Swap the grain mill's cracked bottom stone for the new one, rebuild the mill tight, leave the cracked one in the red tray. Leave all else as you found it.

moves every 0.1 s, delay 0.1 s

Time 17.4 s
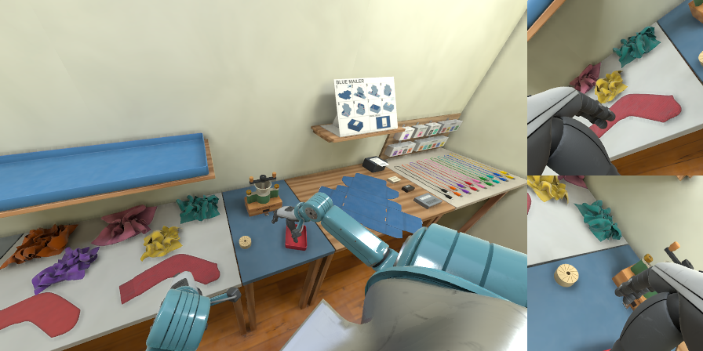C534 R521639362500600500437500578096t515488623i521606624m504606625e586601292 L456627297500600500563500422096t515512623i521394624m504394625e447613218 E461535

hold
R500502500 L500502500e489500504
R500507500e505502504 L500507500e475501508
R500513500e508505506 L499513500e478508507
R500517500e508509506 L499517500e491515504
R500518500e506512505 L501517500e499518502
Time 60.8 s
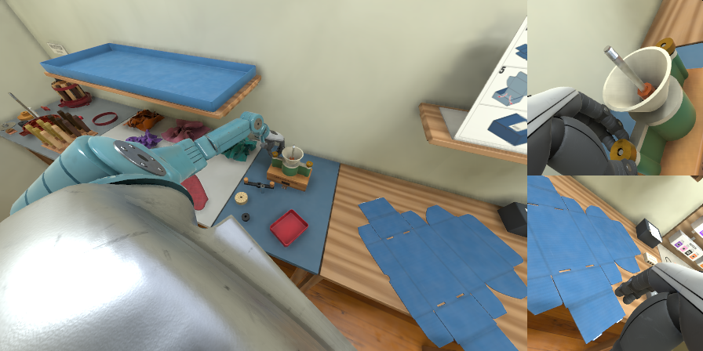C549 R633634220500600500574500568096t515488623i521606624m504606625e571591146 L514637402500600500416500446020t516471624i525437625m506436625e448582337 E547550

L500499500500493500500
L501500500500489500500
L501500501500485500500
L500500500500480500500
L500500500500476500500
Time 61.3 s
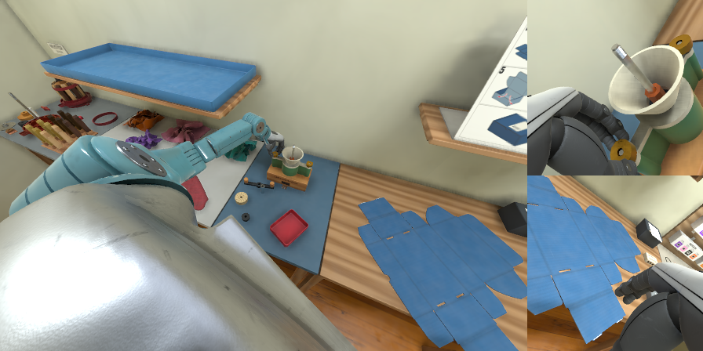C549 R633634220500600500574500568096t515488623i521606624m504606625e571591146 L515637402500600500430500428020t516471624i525437625m506436625e447584335 E547550

L500500500500473500500
L500500500500470500500
L500500501500468500500
L500500501500468500500
L500500501500468500500
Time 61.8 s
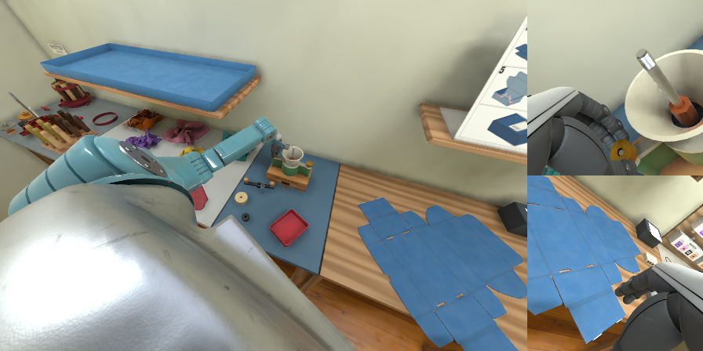C549 R633634220500600500574500568096t515488623i521606624m504606625e571591146 L515637402500600500477500403020t515471624i525437625m506436625e453590330 E547550

L500500500500469500500
L500500500500471501500
L500500500500473501500
L500500500501480500500
hold
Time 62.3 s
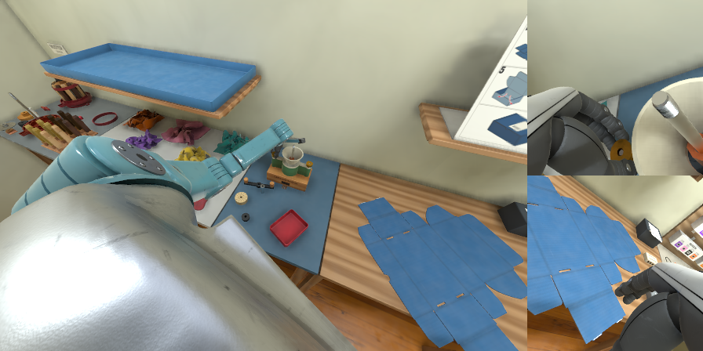C549 R633634220500600500574500568096t515488623i521606624m504606625e571591146 L514637402500600500525500403020t515471624i525437625m506436625e466592328 E547550

L500500500500498500500
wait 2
Lt501484496i498507498m500508497
Lt500501500i500501500m500501500
Li500499500m500499500
L500500500500503500500t500501500i500498500m500498500
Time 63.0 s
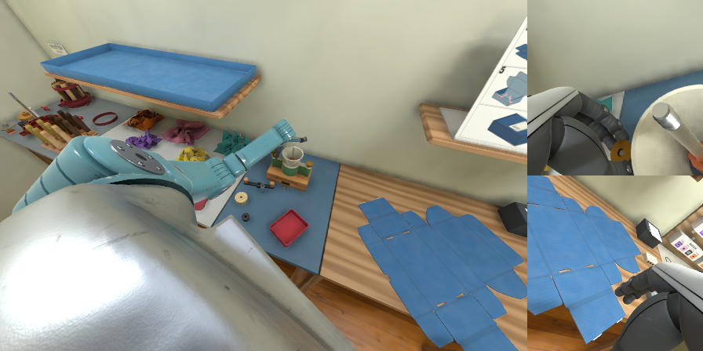C549 R633634220500600500574500568096t515488623i521606624m504606625e571591146 L515637402500600500527500404023t515474624i525436625m507434626e467592328 E547550

L500500500500518500500t500501500i500498500m500498500
L501501502500532500500t500502500i500498500m500497500
L508500511500526500500t500508500i500492500m500492500
L514500521t500511500i499490500m500491500
L512500532t500507499
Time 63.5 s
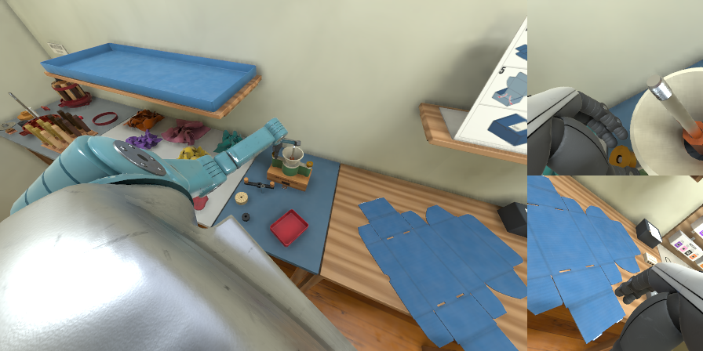C549 R633634220500600500574500568096t515488623i521606624m504606625e571591146 L518638407500600500494500400044t515486625i525428625m507426626e464590331 E547550

L500500536500500500500t500501499
L480499525t499495499
L466500505t496494499
L476501479t494496500
L499502463t494499500
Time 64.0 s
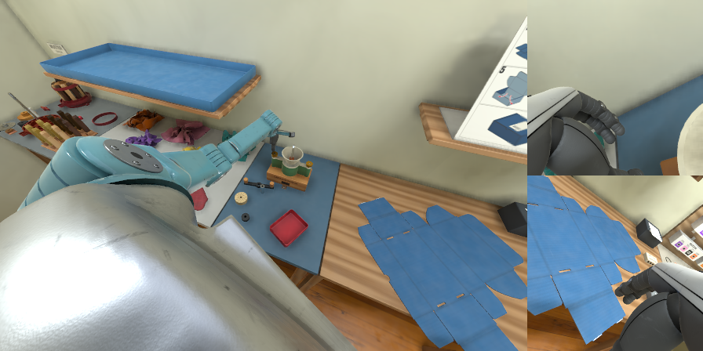C549 R633634220500600500574500568096t515488623i521606624m504606625e571591146 L511637413500600500494500400043t515482623i524424625m507423626e461588333 E547550

L520501475t499501501
L529501498t503503501
L522500521t508501501
L506500533t512493501
L483499527t508483501
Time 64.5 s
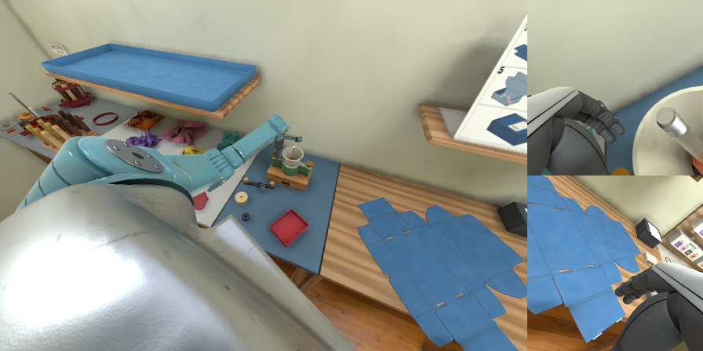C549 R633634220500600500574500568096t515488623i521606624m504606625e570591147 L519637413500600500494500400055t519494625i524424625m507423626e468586334 E547550

L467500507t499484500
L477501479t496491499e465513491
L500500464t496498500
L521501476t498504500
L530501498t502510501
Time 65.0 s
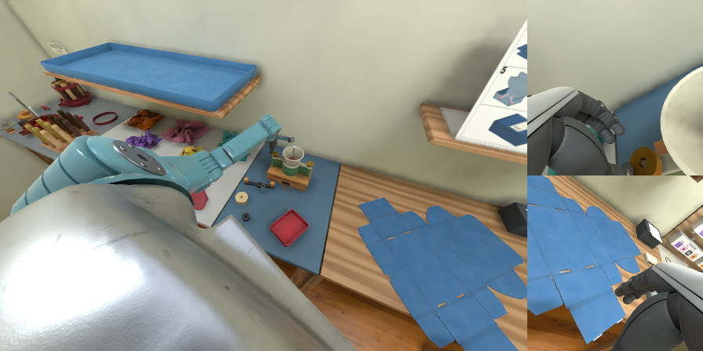C549 R633634220500600500574500568096t515488623i521606624m504606625e571591146 L513637407499600500494500400038t507476623i524424625m507423626e459590331 E547550

L524500520t509508501
L511499532t516498501
L488498527t518484502
L471498514t510473500
L475502485t499478499
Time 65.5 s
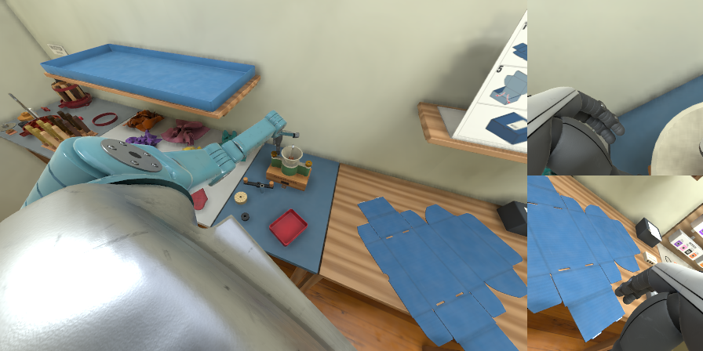C549 R632634219500600500574500568096t515488623i521606624m504606625e570591146 L513637415501600500495500400046t531485624i524424625m507423626e463586335 E547550

L493503465t490489499
L517503473t490501501
L530504494t492516504
L525504515t497526506
L507505526t500529506
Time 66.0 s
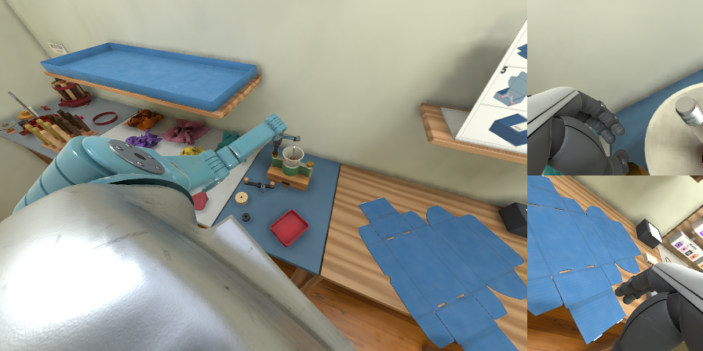C549 R633634220500600500574500568096t515488623i521606624m504606625e571591146 L518637411500600500494500400029t515468622i524424625m507423626e466587333 E547550

L482503520t500524502
L469500504t500515500
L478501479t497508500
L500502462
L521501474t499505500
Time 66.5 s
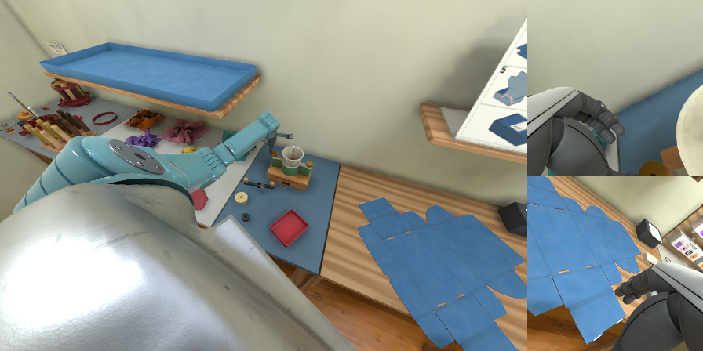C549 R633634220500600500574500568096t515488623i521606624m504606625e571591146 L512637408500600500494500400050t513489624i524424625m507423626e459590331 E547550

L529500499t501500500
L518500523t501494500
L502500533t502491500
L480499524t500487500
L466500505t496489500
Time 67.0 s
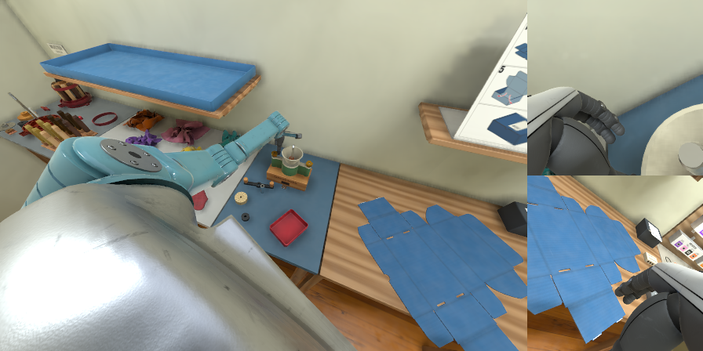C549 R632634220500600500574500568096t515488623i521606624m504606625e570591146 L516637416500600500495500400045t519484625i524424625m507423626e467585335 E547550

L476501479t495494500e465513490
L498500462t497499500e473516485
L511498466t500502500
L514498478t503506500
L508498491t503504500
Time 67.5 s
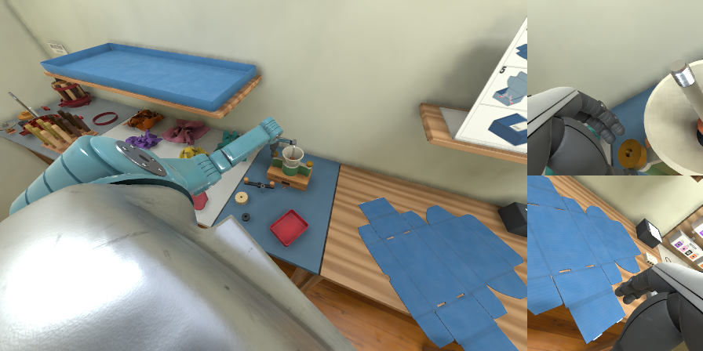C549 R633634220500600500574500568096t515488623i521606624m504606625e571591146 L514636403500600500494500400042t514481624i524424625m507423626e457591330 E547550

Lt501502500
L500499500
hold
hold
Lt500495500i500505500m500506500
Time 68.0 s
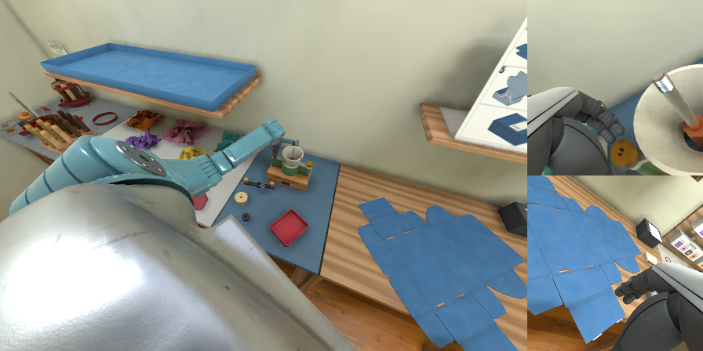C549 R633634220500600500574500568096t515488623i521606624m504606625e571591146 L514636402500600500494500400044t515483624i524424625m507423626e457591330 E547550

hold
Lt500495500i500505500m500506500
Lt500496500i500505500m500506500
Lt500496500i500505500m500506500
Lt500496500i500505500m500506500
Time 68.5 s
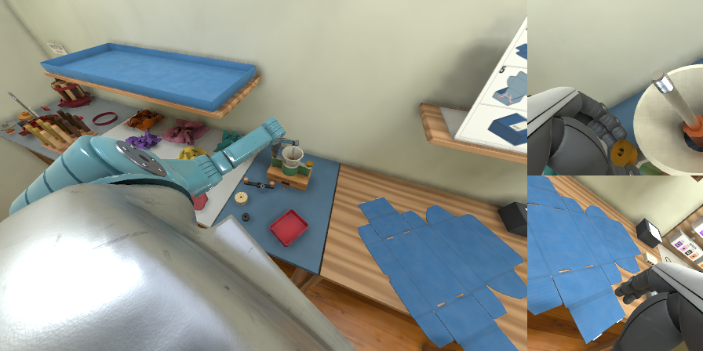C549 R633634220500600500574500568096t515488623i521606624m504606625e571591146 L514636402500600500494500400028t516476624i524432625m507433626e457591330 E547550

Lt500495500i500505500m500506500
Lt500495500i500505500m500506500
Lt500498500i500501500m500502499
Lt500493498i499503499m500503498
Lt500488497i499505498m499506497
L501498500t501486496i499506498m499507497
L501496500
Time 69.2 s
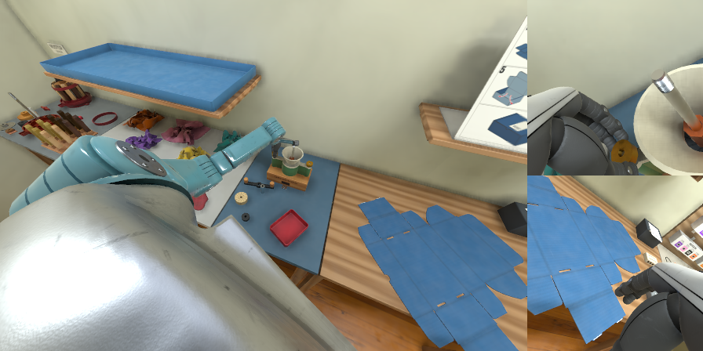C549 R633634220500600500574500568096t515488623i521606624m504606625e571591146 L514636402500600500494500400022t515473624i524436625m506437626e458591330 E547550

L500495500t501486496i499507498m500508497
L500496500i499508498
hold
hold
hold
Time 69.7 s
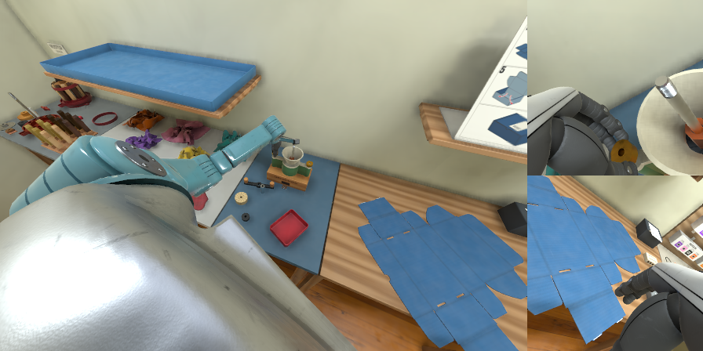C549 R633634220500600500574500568096t515488623i521606624m504606625e571591146 L515635402500600500494500400021t515473624i524436625m506437625e457591330 E547550

L500490500
L500480498
L498478491
L496484482
L493497469
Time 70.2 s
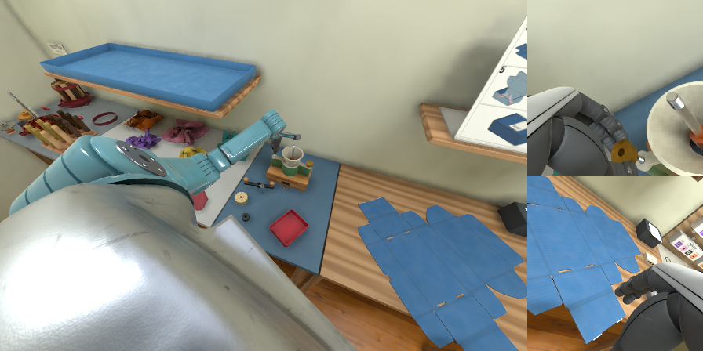C549 R633634220500600500574500568096t515488623i521606624m504606625e571591146 L514627399500600500494500400021t515473624i524436625m506437625e454591330 E547550

L491509459
L489518454
L489521453
L490524454e477511475
L490526455
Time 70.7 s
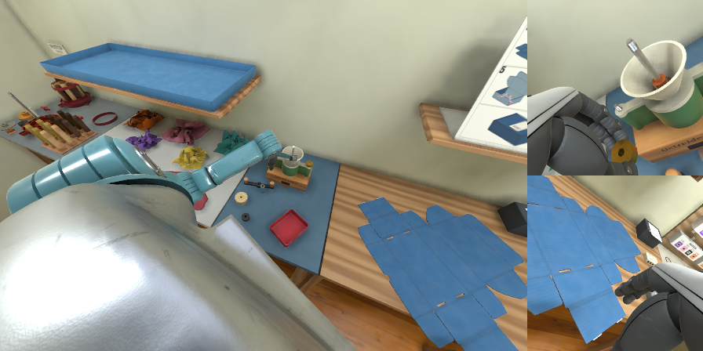C549 R633634220500600500574500568096t515488623i521606624m504606625e571591146 L508636376500600501494501400021t515473624i524436625m506437625e442598318 E547550

L490527455
L491528455
L491529457
L491530458
L491533461
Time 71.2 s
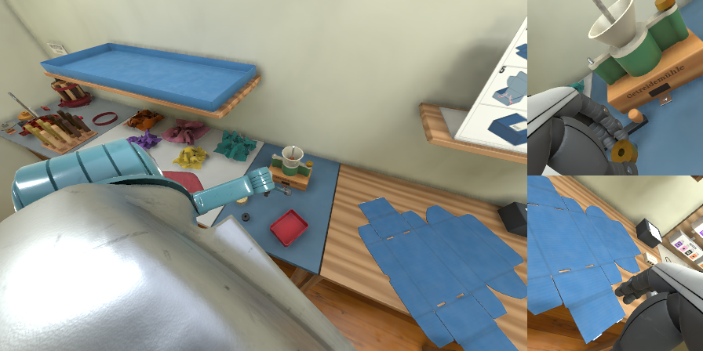C549 R633634220500600500574500568096t515488623i521606624m504606625e571591146 L503650353500600500494500400021t515473624i524436625m506437625e432602302 E547550

L492535465e490503476
L494533476e495502484
L497529487
L499522495
L500515499
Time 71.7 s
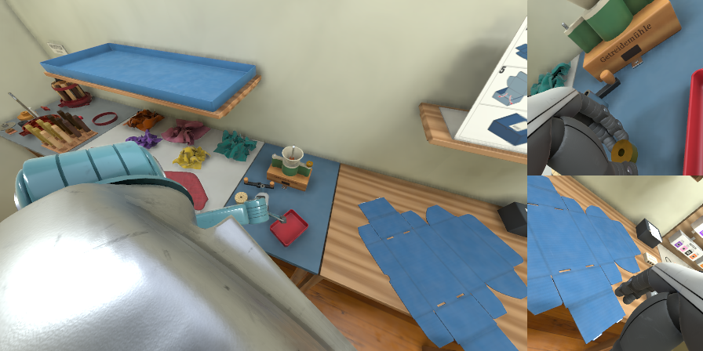C549 R633634220500600500574500568096t515488623i521606624m504606625e571591146 L500666342500600500494500400021t515473624i524436625m506437625e430604293 E547550

hold
L500502500
hold
L500500500
hold
Lt501493499i499504499m500504499
Lt499500500i500501500m500501500
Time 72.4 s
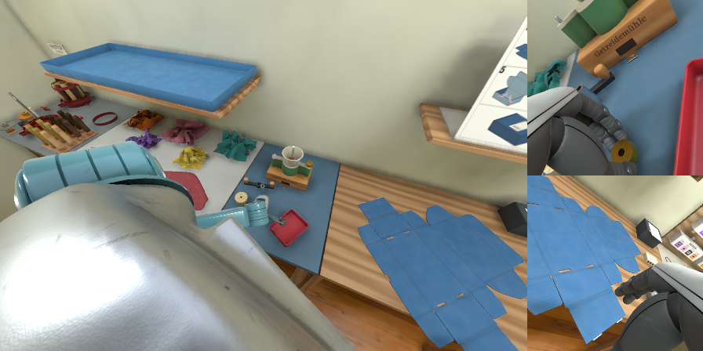C549 R633634220500600500574500568096t515488623i521606624m504606625e571591146 L501668342500600500494500400022t515473624i524436625m507437626e431604293 E547550

Lt500501500i500499500m500499500
Lt500501500i500498500m500498500
Lt500501500i500497500m500498500
Lt500502500i500497500m500497500
L500496500t500504500i500495500m500495500
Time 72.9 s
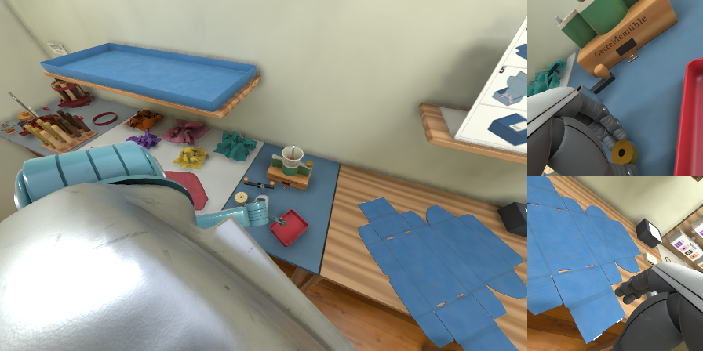C549 R633634220500600500574500568096t515488623i521606624m504606625e571591146 L501668342500600500494500400027t515476625i524433626m507434626e431604293 E547550

L500488501t500508500i500491500m500490500
L502479502500503500500t500505500i500493500
L505471505500508500500
L511468510500512500500
L518468516500516500500e499490530
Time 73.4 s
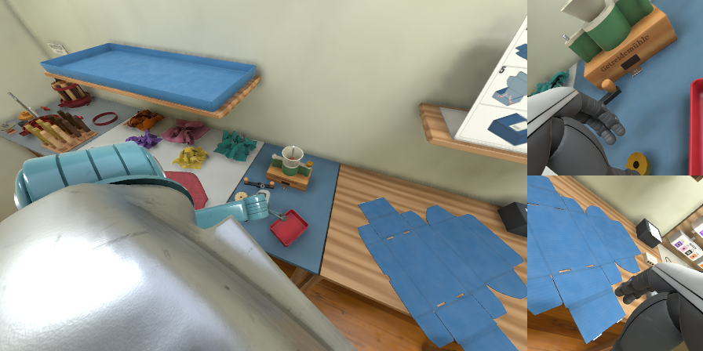C549 R633634220500600500574500568096t515488623i521606624m504606625e571591146 L503657344500600500484500401042t515482625i524425626m507424626e429602298 E547550

L523472520500518500500m500500499e504489535
L525475522499519500500
L526477523499519500500
L527478524500518500500
L528480524500518500500
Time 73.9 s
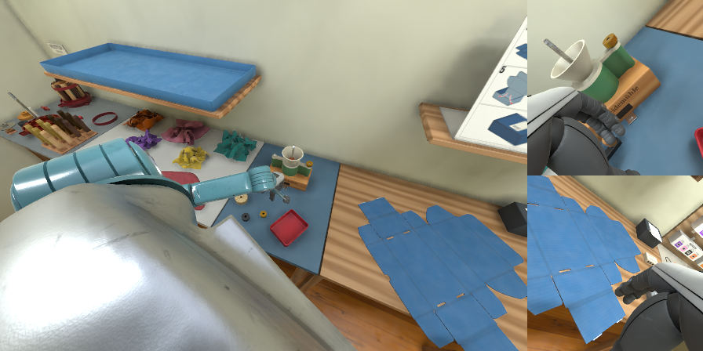C549 R633634220500600500574500568096t515488623i521606624m504606625e571591146 L516643355500600500453500412043t515482625i524425626m507425625e433596315 E547550

L528482525500519500500
L529483526500519499500
L529483526500518499500
L529484525500518500500
L529485525500519500500
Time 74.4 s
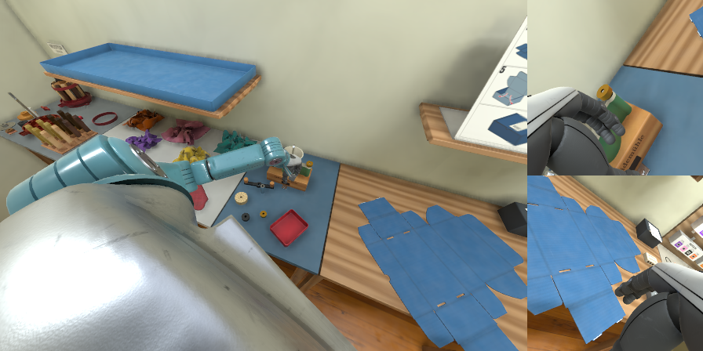C549 R633634220500600500574500568096t515488623i521606624m504606625e571591146 L531634368499600500426499433043t515482625i524425626m507424625e445590329 E547550

L530486526500519499500
L530488527500519499500
L531491527500518500500
L531494527500518500500
L526502522500516500500
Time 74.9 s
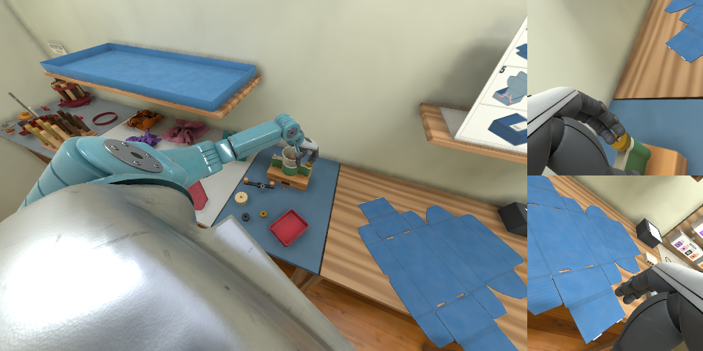C549 R633634220500600500574500568096t515488623i521606624m504606625e571591146 L548629382499600499408499461043t515482625i524425626m507424625e464582338 E547550

L516514514501511499500
L507521507501506500500t500494500i500506500m500505500
L502521503
L501515501t500494500i500506500m500505500
Lt500495500i500506500m500505500
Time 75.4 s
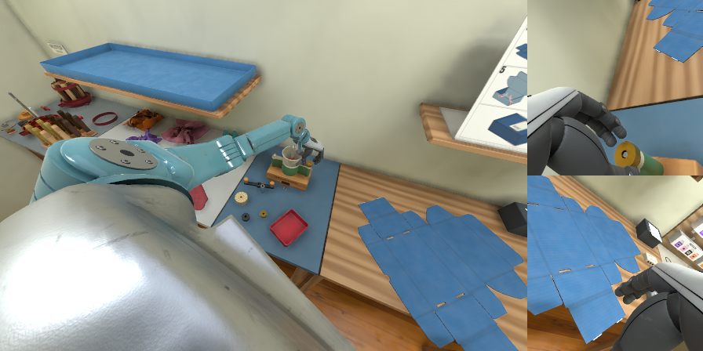C549 R633634220500600500574500568096t515488623i521606624m504606625e571591146 L552637386499600500404499471032t515477625i524430626m507429625e473581338 E547550

Lt500495500i500506500m500505500
Lt500500499i500506500m500505500
Li500506499m500505500
L500501500i500501499m500505500
Lm500505500
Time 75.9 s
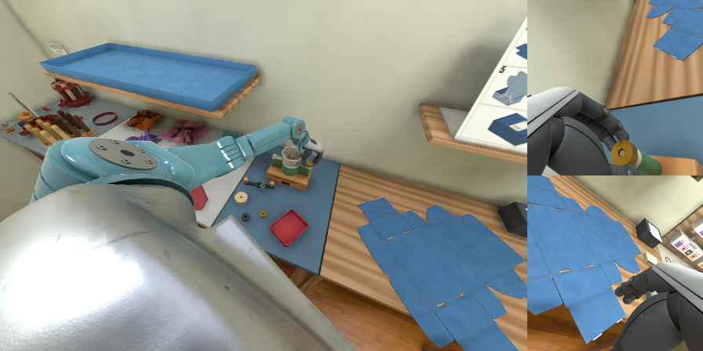C549 R633634220500600500574500568096t515488623i521606624m504606625e571591146 L552637386500600500404500471025t515476624i524436625m507437625e473581337 E547550

Lt501489498i499507498m500503498
Lt502478495i498513497m499508496
Lt503471491i497516495m499512494
Lt503479494i498513496m499509496
Lt503481494
hold
L500500500500499500500i497512496
L500500500500495500500
L500500500500490500500
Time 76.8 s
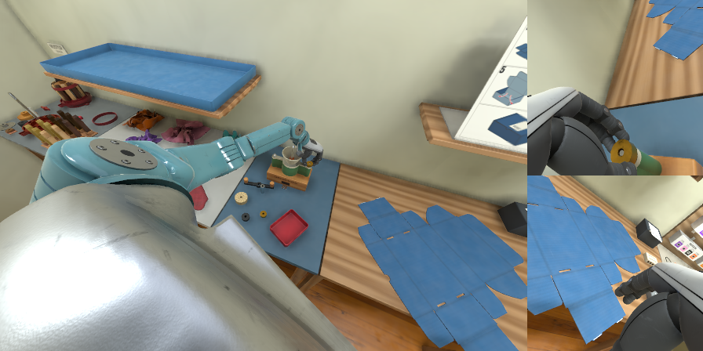C549 R633634220500600500574500568096t515488623i521606624m504606625e571591146 L552637386500600500405500469020t514473624i524437626m506438625e473581337 E547550

L500500500500486500500
L500500500500482500500
L500500500500477500500
L500500500500473500500
L500500500500469500500
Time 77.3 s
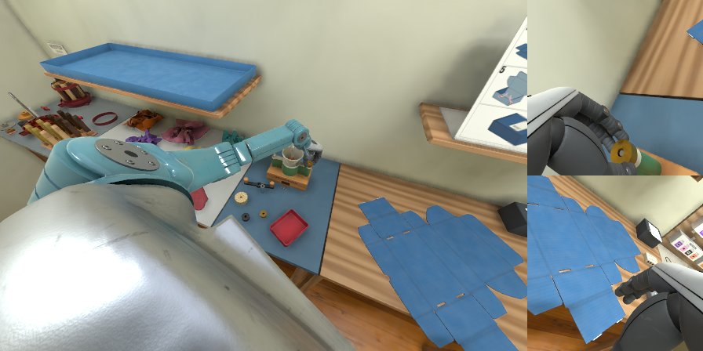C549 R633634220500600500574500568096t515488623i521606624m504606625e571591146 L552637386500600500422499437020t514473624i524437626m506438625e471585335 E547550

L500500500500467500500t503479493i498513495
L500500500500466500500t504477492i498515495m500510495
L500500500501466500500t504474491i498516495m500512495
L500500500501467500500t504477492i497515495m500510495
L501500499500469500500t504474491i497516494m500511495
